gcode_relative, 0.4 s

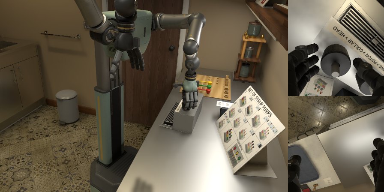R 449 -500 1320, 0 0 -100, 0 100 0, 126, tips 0 -75 145, 23 74 147, 0 74 147, -23 74 147. L 525 -58 1023, 0 0 -100, -74 67 0, 63, tips 0 41 145, 23 -40 147, 0 -40 147, -23 -39 146. Base. Camera 974 -1141 1626, -51 74 -44, 82 58 3

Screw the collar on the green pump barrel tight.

T2 G91 G1 X0.5 Y0.6 Z1.0 A-0.2 B-0.1 C-0.2 S54.5
T2 M100 (thumb) 0.0 -5.2 0.1
T2 M100 (index) 0.0 5.8 0.0
T2 M100 (middle) 0.0 5.8 0.2
T2 M100 (ring) 0.0 5.3 0.0
